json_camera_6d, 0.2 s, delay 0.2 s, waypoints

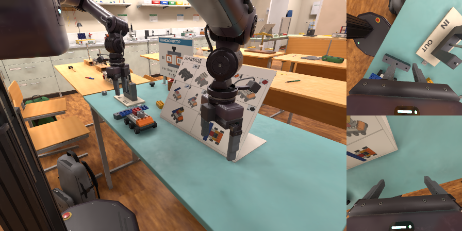R 116 71 512, 2 90 44, 39 40 -83, 110. L -247 -115 920, 2 90 43, 39 -41 82, 44. Base. Camera 402, -2 -90 -44
{"right": {"position": [0.116, 0.071, 0.512], "rotation": [0.922, -0.182, 0.341, 0.387, 0.399, -0.831], "gripper": 0.110}, "left": {"position": [-0.247, -0.115, 0.920], "rotation": [-0.919, -0.156, 0.363, 0.394, -0.405, 0.825], "gripper": 0.044}, "base": [0.000, 0.000, 0.000]}

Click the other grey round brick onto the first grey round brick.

{"right": {"position": [0.116, 0.071, 0.512], "rotation": [0.922, -0.184, 0.340, 0.387, 0.398, -0.832], "gripper": 0.110}, "left": {"position": [-0.282, -0.133, 0.967], "rotation": [-0.971, -0.087, 0.222, 0.238, -0.429, 0.872], "gripper": 0.044}, "base": [0.000, 0.000, 0.001]}
